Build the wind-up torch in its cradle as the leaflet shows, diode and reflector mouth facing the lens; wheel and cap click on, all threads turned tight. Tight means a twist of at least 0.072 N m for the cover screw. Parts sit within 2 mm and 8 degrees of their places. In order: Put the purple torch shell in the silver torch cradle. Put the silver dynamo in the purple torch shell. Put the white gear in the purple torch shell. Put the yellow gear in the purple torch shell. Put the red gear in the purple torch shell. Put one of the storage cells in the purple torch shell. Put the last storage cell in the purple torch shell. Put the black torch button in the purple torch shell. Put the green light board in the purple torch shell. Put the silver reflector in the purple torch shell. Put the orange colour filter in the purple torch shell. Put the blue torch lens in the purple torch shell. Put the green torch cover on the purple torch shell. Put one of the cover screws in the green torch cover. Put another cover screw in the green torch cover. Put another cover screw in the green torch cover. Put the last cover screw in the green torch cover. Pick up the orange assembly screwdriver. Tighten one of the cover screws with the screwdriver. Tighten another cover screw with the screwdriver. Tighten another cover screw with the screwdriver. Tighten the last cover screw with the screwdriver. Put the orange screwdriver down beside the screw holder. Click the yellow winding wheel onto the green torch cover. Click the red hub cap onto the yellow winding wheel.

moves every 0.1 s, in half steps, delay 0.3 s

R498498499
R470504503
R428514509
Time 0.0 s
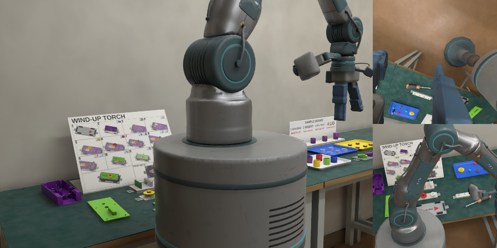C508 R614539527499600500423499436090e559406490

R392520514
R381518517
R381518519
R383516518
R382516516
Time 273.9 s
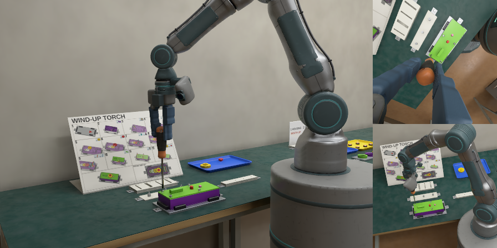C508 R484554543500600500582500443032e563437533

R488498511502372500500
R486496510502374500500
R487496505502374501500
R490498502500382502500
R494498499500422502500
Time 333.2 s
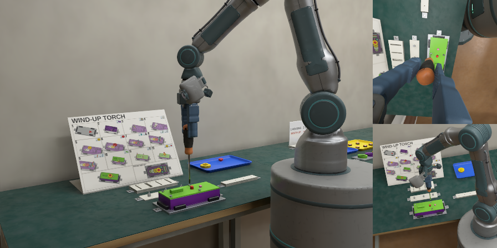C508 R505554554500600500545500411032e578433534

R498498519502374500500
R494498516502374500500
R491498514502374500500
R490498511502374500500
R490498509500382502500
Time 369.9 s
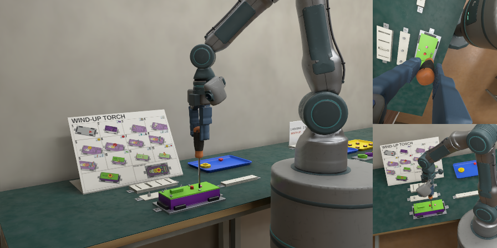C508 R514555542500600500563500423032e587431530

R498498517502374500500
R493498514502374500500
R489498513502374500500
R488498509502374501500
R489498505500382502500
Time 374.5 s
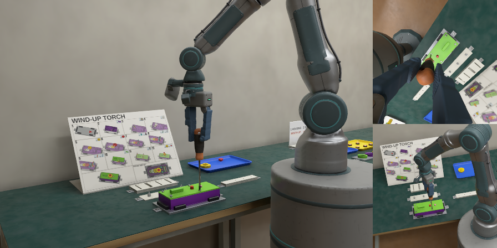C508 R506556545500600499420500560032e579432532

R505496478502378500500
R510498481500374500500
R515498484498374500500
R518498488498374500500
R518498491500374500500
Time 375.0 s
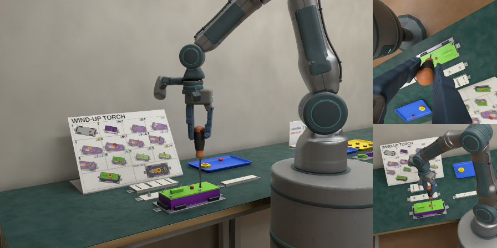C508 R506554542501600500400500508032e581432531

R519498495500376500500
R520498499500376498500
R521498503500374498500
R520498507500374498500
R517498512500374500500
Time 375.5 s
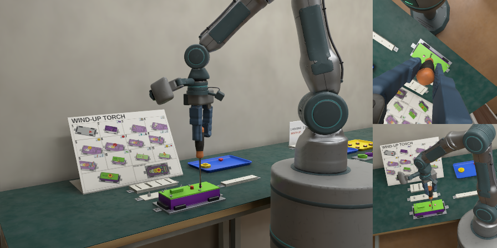C508 R510554539500600500449500414032e584431530

R514498515500374500500
R512498516502374500500
R508498517501374498500
R504498517501374498500
R498498519502372500500
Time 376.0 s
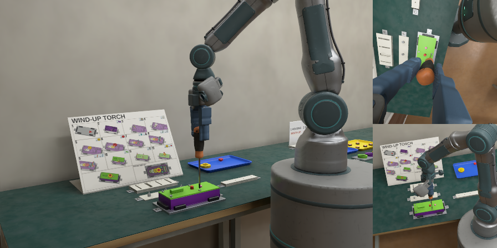C508 R514555542500600500554500416032e587431530

R496498517502372500500
R493498514502374500500
R488498511502374500500
R488498509500374502500
R489498505500382502500
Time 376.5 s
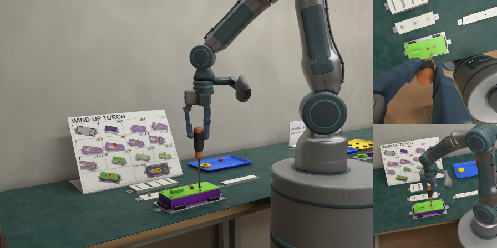C508 R514555546500600500599500513032e586431531

R495498503500424502500
R498496500502468501500
R502496500
hold
hold
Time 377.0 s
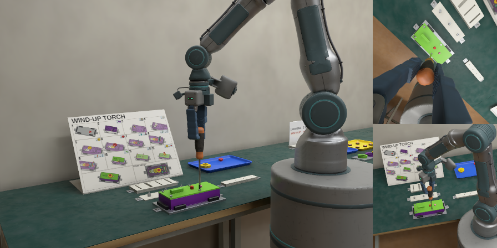C508 R510555548500600500544500590032e583432532

R504502501
R504506501498504500500
R506508499498512500500
R508504498500526500500
R513504493500562500500
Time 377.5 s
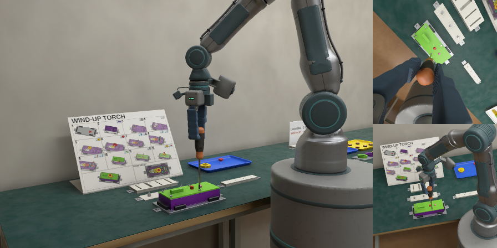C508 R510555548500600500542500591032e583431532

R518504489498600500500
R519502487498620500500
R515502484498624500500
R510502481496624501500
R505502480496624501500
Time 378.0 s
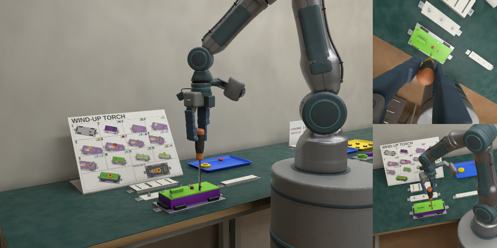C508 R512556547499600501575500566032e585431532

R502502481496624501500
R497502480496624501500
R493502481499624502500
R503498503500470500500
hold
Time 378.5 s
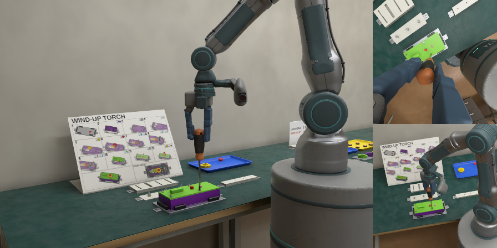C508 R514556543500600501593500464032e586431531

hold
hold
hold
hold
hold
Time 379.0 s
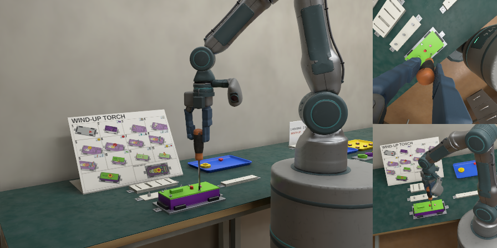C508 R514556543500600500590500456032e586431531

hold
hold
R503500497500518500500
R503502495500538502500
R502502493500546502500
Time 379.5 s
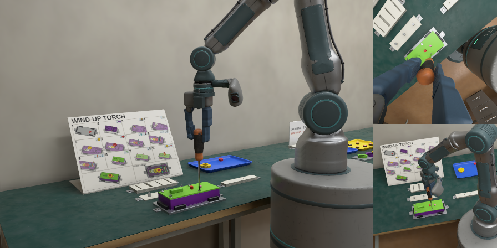C508 R514556543500600501590500456032e586431531

R503502495500544500500
R501502498500530500500
hold
hold
hold
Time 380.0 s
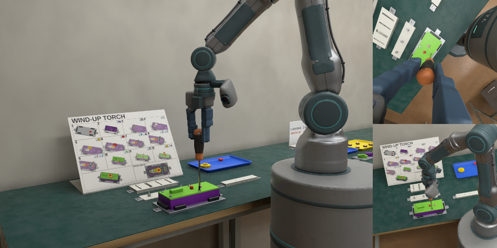C508 R514556542500600501574501433032e586431530

hold
hold
hold
hold
hold
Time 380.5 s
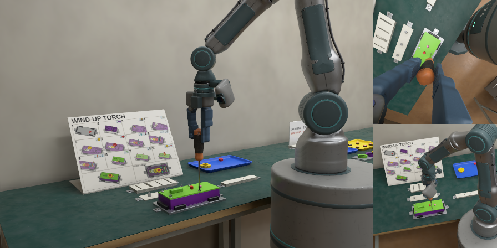C508 R514556542500600501571501429032e586431530

R502502501500500500500
R504500501500490500500
R504498501502482500500
R504496501502484500500
R502492501
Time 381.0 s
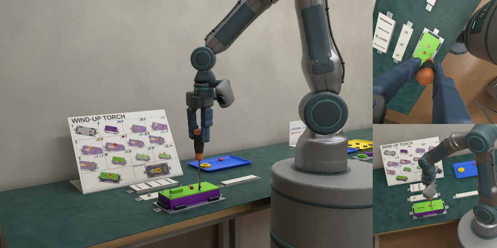C508 R514556542500600500571500429032e586431530

R502482501
R502472500500494500500
R496472501500464500500
R488478501500430500500
R473486500502404500500
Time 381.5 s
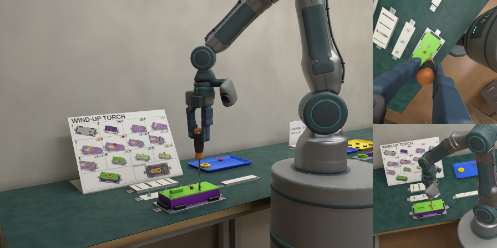C508 R514555542500600501577500436032e587431530

R458492496502390500500
R447496492502384500500
R441498487500382500500
R439500486500382500500
R441500487500382502500
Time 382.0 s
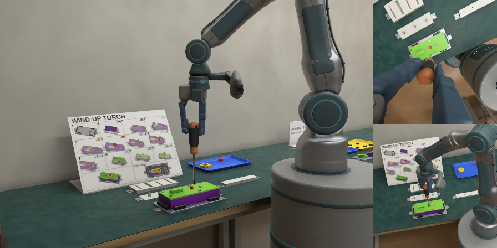C508 R509551542500600501600500493032e585431530

R450502489500382502500
R463502492500390502500
R480500495500430502500
R496498499500472502500
hold
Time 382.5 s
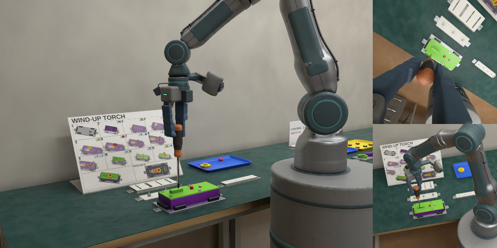C508 R493551539500600500556500583032e572434531

hold
R496500491500500500500
R489504482
R487508479
R489510480500498500500
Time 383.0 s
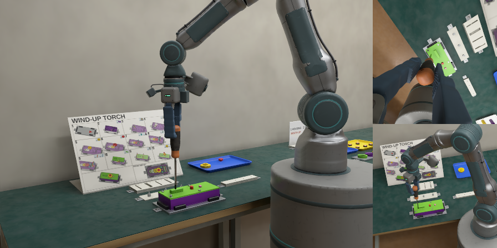C508 R491552538499600500527500596032e570435531

R495508487
R499504494
R502504500
R504506501
hold
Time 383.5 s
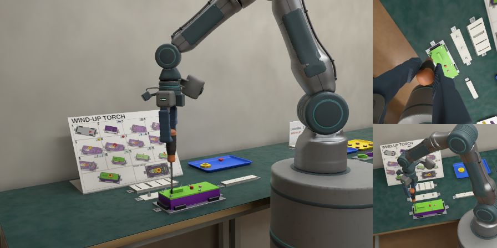C508 R487554534500600500526500597032e566436530

R504502499
hold
hold
hold
R512502497500550500500
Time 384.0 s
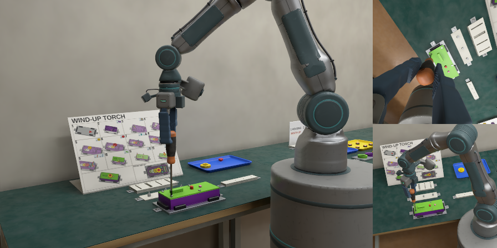C508 R487555534500600500526500597032e566436530

R521502495500600500500
R525502492500626500500
R522502489498626500500
R515500486498626499500
R511500485498628499500
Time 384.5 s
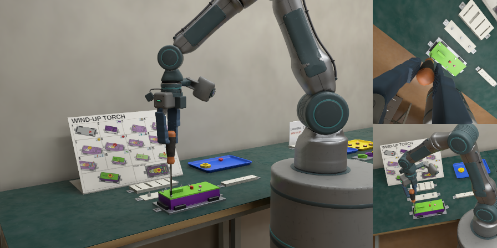C508 R489555534499600500565500576032e567436530

R508500482498628499500
R505500480498626500500
R502502481498626500500
R496502484496626501500
R492500485496626501500
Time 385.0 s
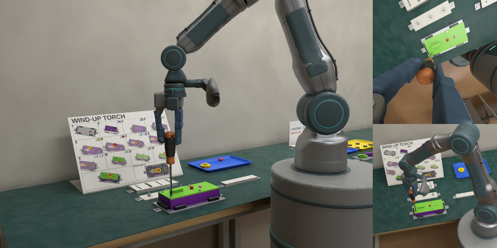C508 R492555530500600502597500474032e569435529

R489502488498626500500
R487502491499626502500
R486502495499626502500
R485502499499628502500
R486502503500622500500
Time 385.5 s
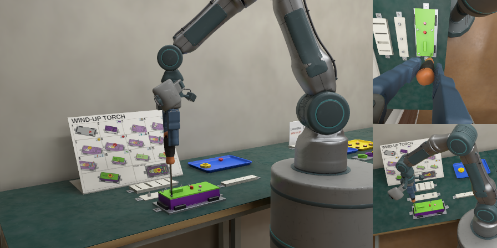C508 R490555526501600500520500402032e567436528

R491502504500594500500
R497502505500562502500
R501502504500546502500
R501502504500542500500
R499502504500542500500
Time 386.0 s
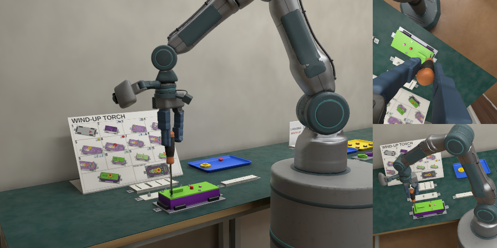C508 R486555526501600499430500429032e564437528

R499502504500546500500
R498502509500574500500
R497502513500606500500
R499502515500624498500
R503502514500618498500
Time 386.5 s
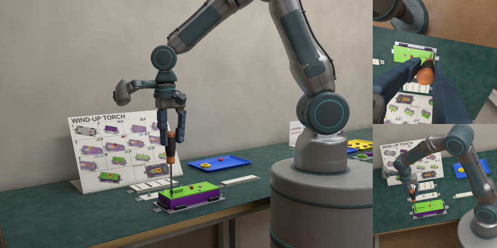C508 R485555528500600499407500463032e563437528

R506502507500576500500
hold
R503502497498506499500
hold
R504502499498500499500
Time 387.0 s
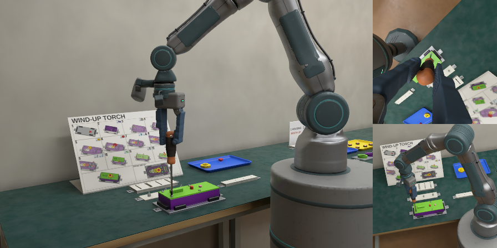C508 R484555531499600500411499546032e563437529

hold
hold
R504492499
R503482497498490499500
R506482490498450499500
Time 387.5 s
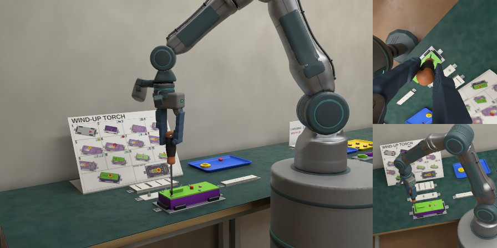C508 R484555531499600500412499547032e563437529

R506490484500404500500
R508496482500378502500
R512498483500374500500
R516498488498374500500
R518498491498374500500
